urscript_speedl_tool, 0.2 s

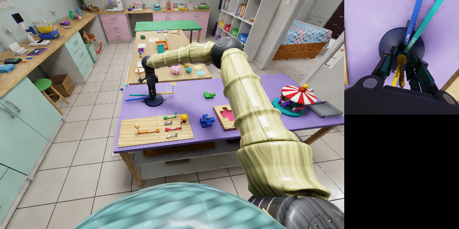R -146 610 795, 0 100 0, -16 0 99, 34. Base. Camera 678, 0 73 68, 100 0 0

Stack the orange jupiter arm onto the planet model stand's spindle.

speedl(in_tool([0.000, -0.002, -0.029, 0.00, 0.00, 0.00]), a=5)
rq_move(179)
set_base([0.000, 0.000, 0.00])
